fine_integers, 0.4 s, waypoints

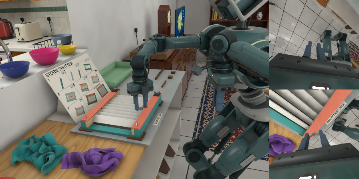R 486 52 130, 0 0 -100, -91 -41 0, 34. L 255 330 253, 0 0 -100, -8 -100 0, 18. Base. Camera 568 1000 616, -6 -92 -39, -100 8 -5
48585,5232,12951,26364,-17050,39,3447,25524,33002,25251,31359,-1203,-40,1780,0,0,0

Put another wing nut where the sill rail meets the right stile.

48490,5243,12963,26421,-17113,115,0,25535,32981,25310,31370,-1270,-32,1780,2129,4813,0
